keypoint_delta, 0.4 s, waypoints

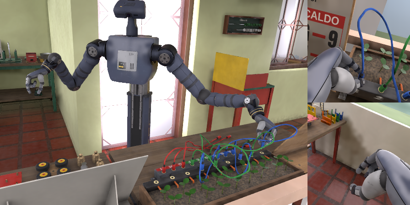R -628 396 1269, 5 92 -39, -84 -17 -52, 15, tips 15 25 124, 15 68 126, 6 43 74, -10 40 66, -21 39 59. L 506 492 963, -38 71 -59, -84 0 54, 1, tips 11 -35 124, 16 -58 127, 7 -45 63, -11 -43 56, -22 -42 51. Base. Camera 611, 1 32 95, 100 -4 0

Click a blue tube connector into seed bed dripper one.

R500500500496500498503501502t500500500i500500500m500500500r500500499l500500500 L496513501513499490507499497t504489497i502511496m500500500r500500500l500500499 B500500500
